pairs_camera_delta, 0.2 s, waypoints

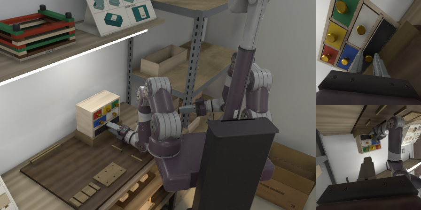R 123 25 1604, -98 13 13, -5 50 -87, 0. L -249 115 1636, -82 -34 45, 12 67 73, 30. Base. Camera 1042, 8 -86 -51

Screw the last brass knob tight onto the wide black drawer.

R: position x=+0 y=+0 z=+0 rotation rx=+0.1 ry=-0.1 rz=-0.1 grip=+1 | L: position x=+0 y=+1 z=+0 rotation rx=+21.7 ry=+9.2 rz=-12.1 | base forward=+0 left=+0 turn_left=+0.0
